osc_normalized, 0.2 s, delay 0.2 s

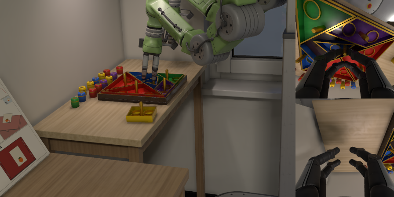R 445 -336 854, 17 0 -98, 0 100 0, 24, tips 18 -20 146, 18 20 146, -18 20 146, -18 -20 146. L 421 -27 801, 16 6 -98, -34 94 0, 4, tips 19 10 146, 18 -11 146, -18 -5 145, -18 5 145. Base. Camera -202 1566 1340, 35 -87 -34, -94 -35 -6

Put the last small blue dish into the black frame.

[0.000, 0.000, 0.000, 0.000, 0.000, 0.000, 0.62, 0.000, 0.000, 0.000, 0.000, 0.000, 0.000, 0.000, 0.000, 0.000, 0.000, 0.000, 0.000, -0.003, 0.007, 0.095, -0.010, 0.008, -0.014, 1.00, 0.000, 0.000, 0.000, 0.000, 0.000, 0.000, 0.000, 0.000, 0.000, 0.000, 0.000, 0.000, 0.000, 0.000, 0.000]
